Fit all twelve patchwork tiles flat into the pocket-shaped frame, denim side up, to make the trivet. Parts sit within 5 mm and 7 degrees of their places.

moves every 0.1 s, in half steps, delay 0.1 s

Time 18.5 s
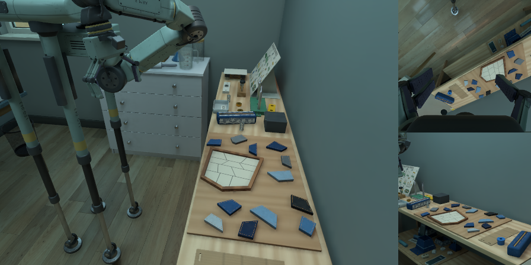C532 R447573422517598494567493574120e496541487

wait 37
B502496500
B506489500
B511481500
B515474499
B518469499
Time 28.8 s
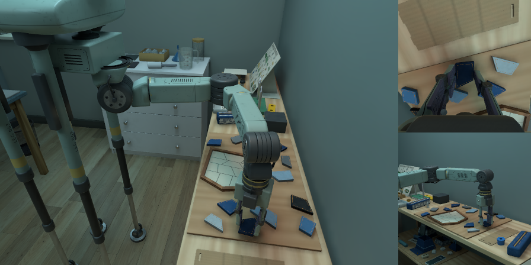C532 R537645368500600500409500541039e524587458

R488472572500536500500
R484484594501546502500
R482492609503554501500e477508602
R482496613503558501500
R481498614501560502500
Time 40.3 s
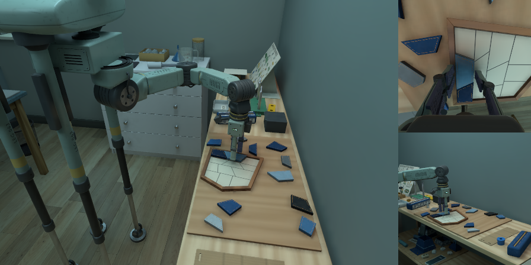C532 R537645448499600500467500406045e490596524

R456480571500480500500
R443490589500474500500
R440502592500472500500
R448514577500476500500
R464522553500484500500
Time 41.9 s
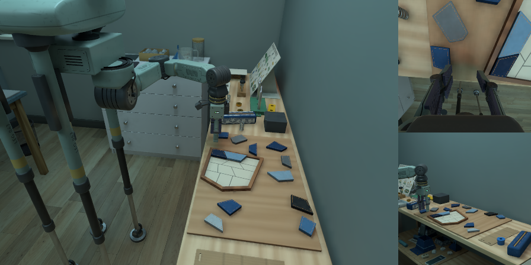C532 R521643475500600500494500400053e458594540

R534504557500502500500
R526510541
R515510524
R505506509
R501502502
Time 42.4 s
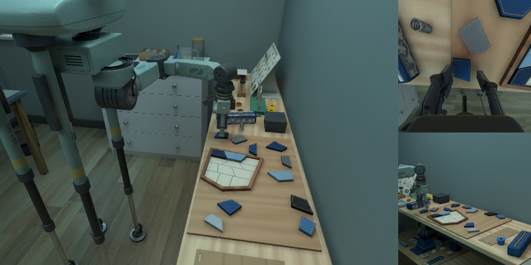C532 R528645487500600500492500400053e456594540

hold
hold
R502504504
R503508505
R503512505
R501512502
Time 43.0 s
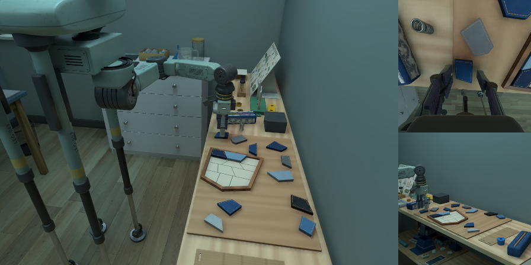C532 R528646488500600500492500400053e456594540

R500512500
R500510500
R500506500
R500502500499498498482
hold
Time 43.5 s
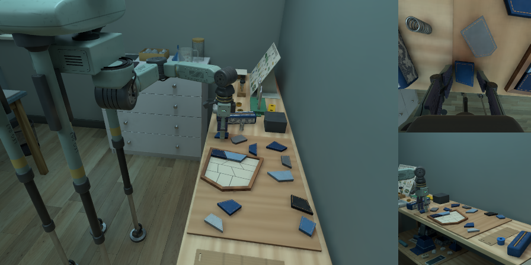C532 R528649488500600500492500400053e455596540

R500500500500500500500
hold
hold
hold
R500498500
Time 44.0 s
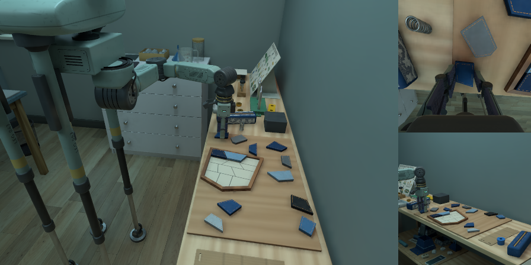C532 R528649488500600500493500400040e455596540

R500492500500500500493e500500500
R502484499500500500504e504500498
R504472491500502500500
R509464479500504500500
R523464454500508500500
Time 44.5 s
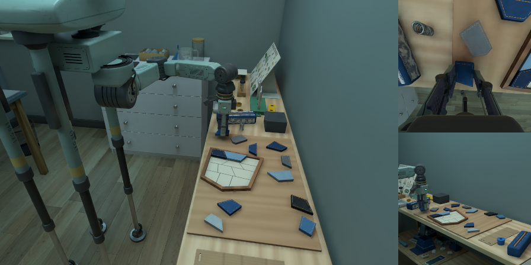C532 R529644487500600500492500400039e456595540

R535472430500512500500
R547484408500514500500
R553496398500516500500
R555504390500518500500
R554506393499518498500
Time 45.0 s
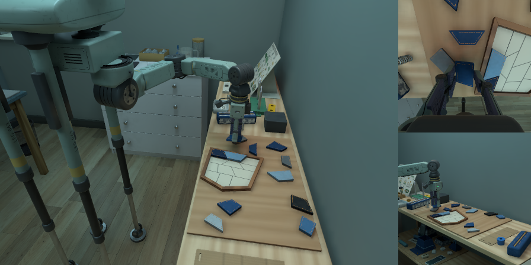C532 R541639464499600500479500402039e478590532

R549508404499516498500
R540512421499514498500
R528516445499510498500
R516516469e522516477
R507510487499502498500
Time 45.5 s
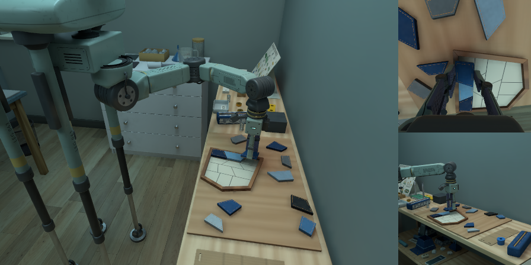C532 R551642443500600501467500405039e498589516

hold
hold
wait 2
R498502501
R498506501
R500510500
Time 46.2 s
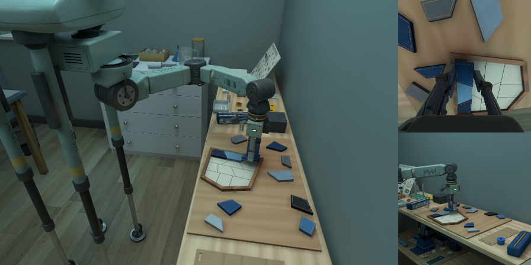C532 R552643442500600500467500406039e499591515

R501512502
R501510502
R500508500
hold
R500502500
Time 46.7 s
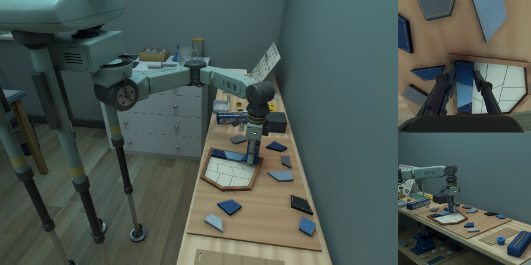C532 R552646442500600500467500406039e499592515

hold
hold
R500500500500500500510
R500500500500500500506
hold
hold
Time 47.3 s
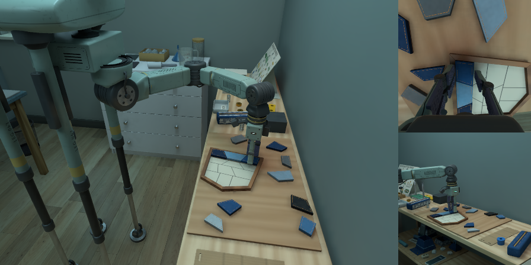C532 R552646442500600500467500406045e499592515

R500498500
R500494500
R499490498
R503486492
R507482478498504501513
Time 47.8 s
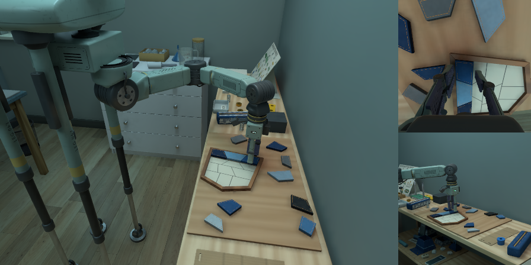C532 R552644442500600500467500406045e499592515

R516480453497508499500
R526482428498512496500
R533488408497514495500
R539494394495516494500
R539498389495518494500
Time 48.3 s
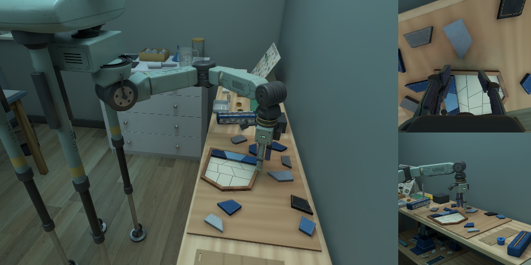C532 R558640424502600498458499409058e508589504

R540500387496518493500
R540502387495518491500
R541504388495518491500e533506408
R540506387495518491500
R539508389495518491500
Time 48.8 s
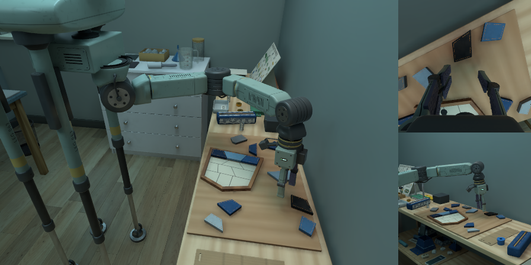C532 R569641393507600493443499418058e521588479

R536508400496516493500
R530512419496514493500
R520514444
R511516469498504496500
R506510490
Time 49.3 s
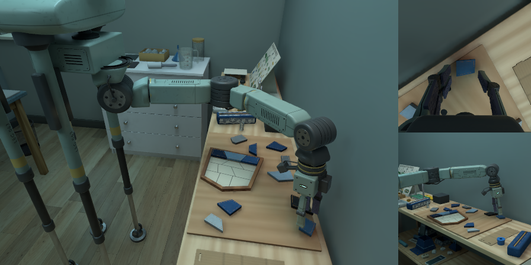C532 R577643371511599490433500425058e524589456

hold
R501500502499500498500
R500500500
hold
R501504497
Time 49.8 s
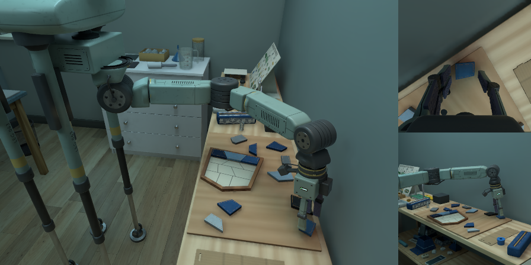C532 R577644371512599489433500426058e524590455

R501510497
R502514499
R502516499
R502516499
R502514499
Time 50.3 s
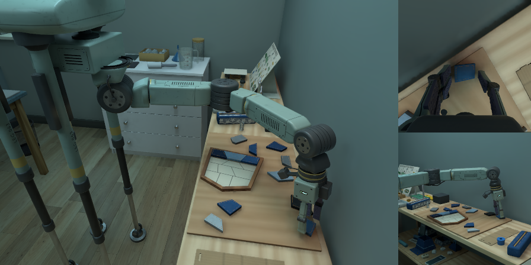C532 R578648370512599489433500426058e524591455

R502508499
R500502500500500500482
R500500500
hold
hold
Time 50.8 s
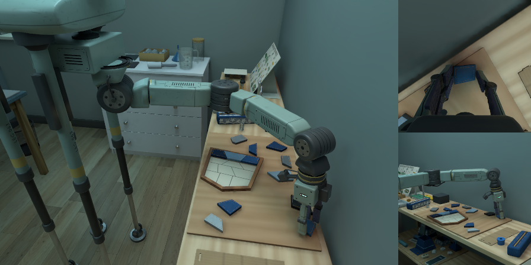C532 R578649370512599489433500426047e524592454

hold
hold
R500500500500500500493
R500494500500500500504
R498486501
R496474505500492500500
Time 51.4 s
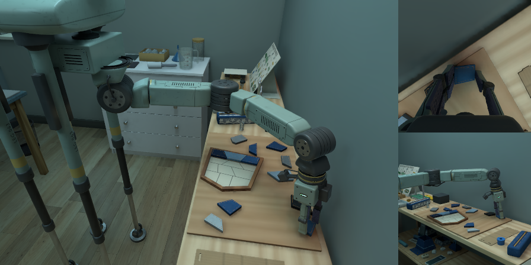C532 R578649370512599489433500426045e524592454

R490466512500482500500
R477466525500462500500
R463472537500440500500
R453482549501424502500e496494545
R448490556501410502500
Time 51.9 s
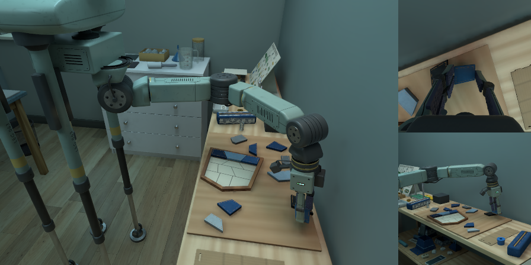C532 R573641375515599493456500410044e524587461

R446496560499406503500
R444498561501406502500
R443498564501402502500
R444498561501406502500
R443500559501406502500e487474540
